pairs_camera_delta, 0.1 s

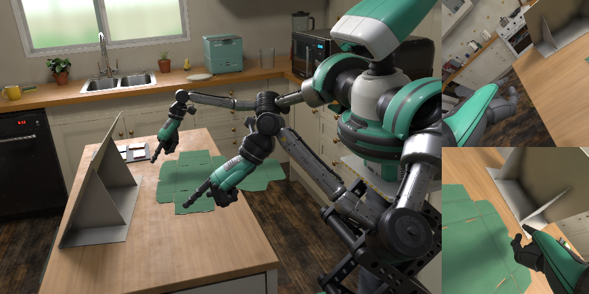R -176 27 1455, 24 85 47, -82 44 -37, 0, tips 38 83 86, 27 142 99, 5 40 64, -10 38 59, -24 37 55. L 17 141 875, 8 92 39, 98 -15 16, 0, tips 38 -83 86, 27 -142 99, 5 -41 64, -10 -38 58, -26 -36 55. Base. Camera 1516, -8 -92 -39

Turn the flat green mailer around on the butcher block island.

R: position x=+0 y=+0 z=+0 rotation rx=+0.1 ry=+0.0 rz=+0.0 grip=+1 thumb thumb_x=+1 thumb_y=+0 thumb_z=+0 index index_x=+0 index_y=+0 index_z=+0 middle middle_x=+0 middle_y=+0 middle_z=+0 ring ring_x=+0 ring_y=+0 ring_z=+0 little little_x=+0 little_y=+0 little_z=+0 | L: position x=+3 y=+2 z=+38 rotation rx=-0.2 ry=+7.5 rz=+1.6 thumb thumb_x=+0 thumb_y=+0 thumb_z=+0 index index_x=+0 index_y=+0 index_z=+0 middle middle_x=+0 middle_y=+0 middle_z=+0 ring ring_x=+0 ring_y=+0 ring_z=+0 little little_x=+0 little_y=+0 little_z=+0 | base forward=+0 left=+0 turn_left=+0.0
